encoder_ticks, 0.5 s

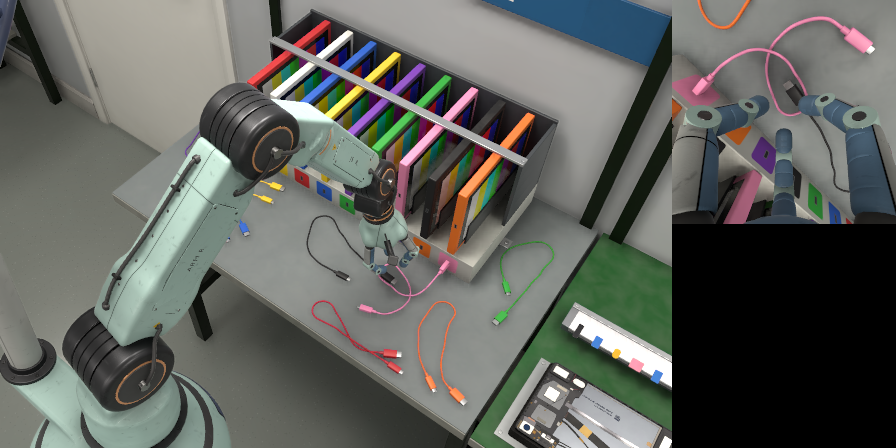R joints 9 35 103 -17 29 -102, 505 -124 72, 10 -18 -98, -31 93 -21, 33, tips 0 -24 146, 21 12 146, -22 12 146. Torso joints 281. Base. Camera -185 -526 1205, 48 38 -79, 61 -79 -1
2149,2443,3216,1849,2374,883,33,0,-24,146,21,12,146,-22,12,146,281,0,0,2048

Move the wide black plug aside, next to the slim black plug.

2183,2474,3145,2033,2473,903,33,0,-25,146,21,12,147,-22,13,147,281,0,0,2048
